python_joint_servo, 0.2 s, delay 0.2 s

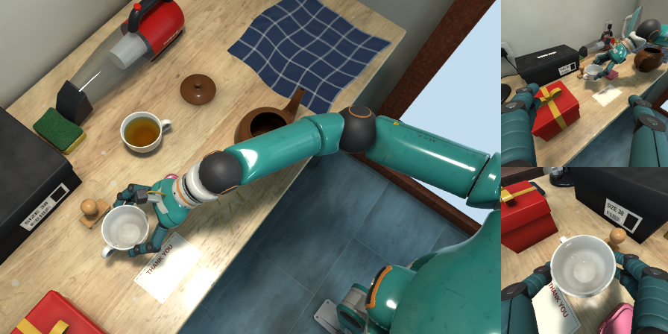R joints 90 19 -50 77 -125 57 -75, 614 183 82, 44 63 -64, 81 -58 -1, 77, tips 0 -49 146, 12 46 147, -12 43 147. L joints 20 51 53 126 -87 86 -109, 426 378 214, 75 -53 -39, -61 -79 -11, 126, tips 0 75 145, 12 -74 147, -12 -74 147. Torso joints 433. Camera 351 253 922, 17 -34 -92, -80 -60 8
right.servo_j([1.573, 0.340, -0.877, 1.341, -2.187, 0.995, -1.303])
right.gripper.move(0.077)
right.move_thumb(0.000, -0.049, 0.146)
right.move_index(0.012, 0.046, 0.147)
right.move_middle(-0.012, 0.043, 0.147)
left.servo_j([0.348, 0.883, 0.916, 2.202, -1.513, 1.497, -1.905])
left.gripper.move(0.126)
left.move_thumb(0.000, 0.075, 0.145)
left.move_index(0.012, -0.074, 0.147)
left.move_middle(-0.012, -0.074, 0.147)
torso.move(0.433)

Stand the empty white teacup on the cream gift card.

right.servo_j([1.551, 0.362, -0.883, 1.416, -2.190, 1.003, -1.296])
right.gripper.move(0.062)
right.move_thumb(0.000, -0.036, 0.145)
right.move_index(0.012, 0.036, 0.147)
right.move_middle(-0.012, 0.033, 0.146)
left.servo_j([0.348, 0.883, 0.917, 2.203, -1.513, 1.497, -1.904])
